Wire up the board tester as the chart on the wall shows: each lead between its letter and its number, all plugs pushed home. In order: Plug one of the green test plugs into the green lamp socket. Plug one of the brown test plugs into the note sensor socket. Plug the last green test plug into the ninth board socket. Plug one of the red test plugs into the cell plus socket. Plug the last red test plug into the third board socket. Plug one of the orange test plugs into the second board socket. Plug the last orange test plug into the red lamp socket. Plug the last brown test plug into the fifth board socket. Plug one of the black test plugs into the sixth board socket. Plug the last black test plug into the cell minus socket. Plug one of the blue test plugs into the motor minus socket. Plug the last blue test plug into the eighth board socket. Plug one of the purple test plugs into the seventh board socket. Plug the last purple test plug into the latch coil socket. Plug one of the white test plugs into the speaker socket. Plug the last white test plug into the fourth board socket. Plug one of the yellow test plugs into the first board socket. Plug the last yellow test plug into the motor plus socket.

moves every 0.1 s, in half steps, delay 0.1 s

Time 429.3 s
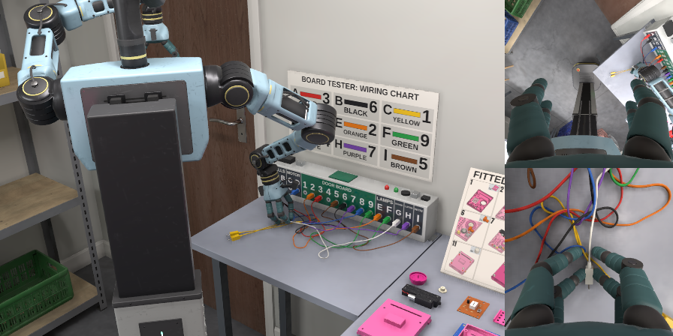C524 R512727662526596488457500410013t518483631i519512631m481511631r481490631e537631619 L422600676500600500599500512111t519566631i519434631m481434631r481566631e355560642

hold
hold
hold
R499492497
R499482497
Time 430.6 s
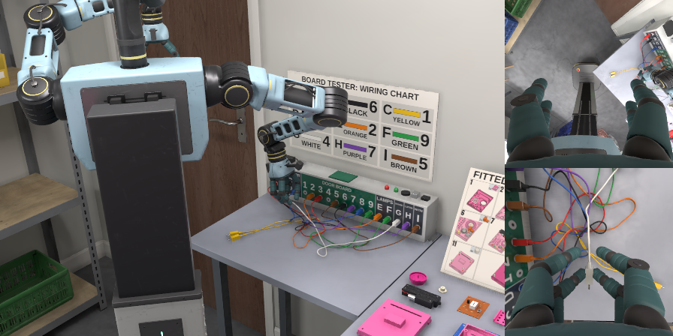C524 R518709662518597484432501426020t518482631i519518631m481511631r481490631e544619616 L422600676500600500599500512111t519566631i519434631m481434631r481566631e355560642

R552498505512594509500
R553498507514594508500
R550500508516594504500
R550500508515594501500
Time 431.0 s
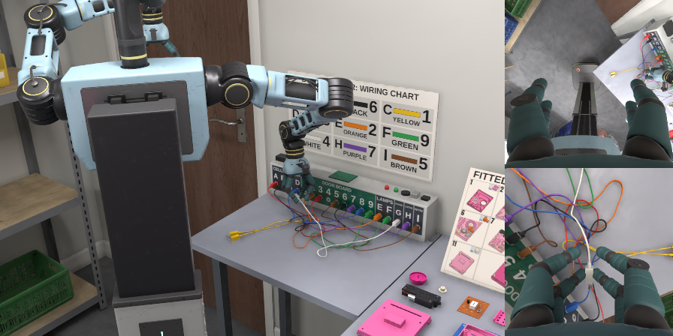C524 R527708664504599485404500473020t518482631i519518631m481511631r481490631e547612613 L422600676500600500599500512111t519566631i519434631m481434631r481566631e355560642

R548500510515594499500
R545500511515592499500
R543500512514588497500
R541504511513582494500
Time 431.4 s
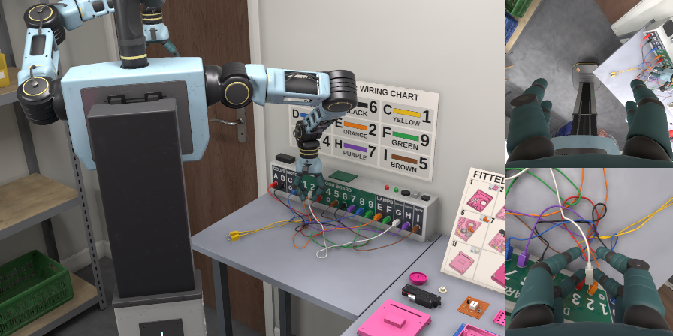C524 R535709666498600493404500528020t518482631i519518631m481511631r481490631e549606611 L422600676500600500599500512111t519566631i519434631m481434631r481566631e355560642

R533516510511566493500
R523528507508548495500
R511542504505528498500
R505548504
